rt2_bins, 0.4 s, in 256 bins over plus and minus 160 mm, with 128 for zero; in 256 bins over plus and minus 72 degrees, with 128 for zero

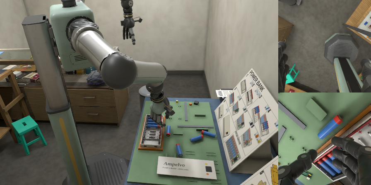R 363 -334 76, 24 16 -96, -92 -29 -28, 25, tips 0 -22 145, 23 21 146, 0 21 146, -23 21 147. L 414 298 303, 0 0 -100, 0 -100 0, 126, tips 0 76 145, 23 -74 147, 0 -74 147, -23 -74 147. Base. Camera 0 -1123 735, 26 83 -50, 94 -34 -7

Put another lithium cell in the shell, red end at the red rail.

0 153 97 131 132 135 71 203 128 128 128 128 128 128 128 128 128 128 128 128 128 128 128 128 128 128 0 128 128 128 128 128 128 128 128 128 128 128 128 128 128 128
